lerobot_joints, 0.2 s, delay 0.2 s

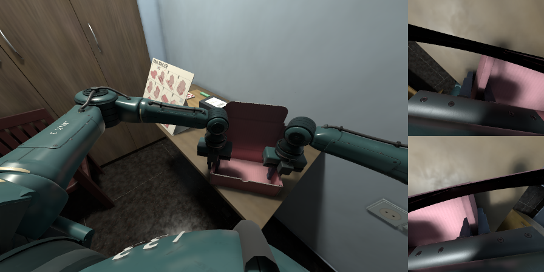R joints 80 38 -89 105 81 -87 63, 441 -135 15, 2 1 -100, 7 -100 -1, 9. L joints 88 28 -99 103 87 -82 79, 424 78 15, 0 1 -100, 7 -100 -1, 16. Torso joints 369. Base. Camera 107 24 441, 73 21 -65, 28 -96 0
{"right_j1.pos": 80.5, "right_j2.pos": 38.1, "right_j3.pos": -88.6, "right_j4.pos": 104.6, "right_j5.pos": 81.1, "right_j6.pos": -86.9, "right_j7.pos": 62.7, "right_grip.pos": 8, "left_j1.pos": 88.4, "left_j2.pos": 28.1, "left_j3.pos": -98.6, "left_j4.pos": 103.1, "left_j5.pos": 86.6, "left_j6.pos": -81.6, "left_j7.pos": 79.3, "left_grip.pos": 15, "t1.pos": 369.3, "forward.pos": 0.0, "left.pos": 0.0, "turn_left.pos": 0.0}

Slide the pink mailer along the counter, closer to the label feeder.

{"right_j1.pos": 79.5, "right_j2.pos": 38.1, "right_j3.pos": -89.2, "right_j4.pos": 104.0, "right_j5.pos": 80.8, "right_j6.pos": -86.0, "right_j7.pos": 62.0, "right_grip.pos": 4, "left_j1.pos": 88.0, "left_j2.pos": 27.5, "left_j3.pos": -98.7, "left_j4.pos": 102.3, "left_j5.pos": 86.9, "left_j6.pos": -81.2, "left_j7.pos": 79.1, "left_grip.pos": 28, "t1.pos": 367.9, "forward.pos": 0.0, "left.pos": 0.1, "turn_left.pos": 0.0}
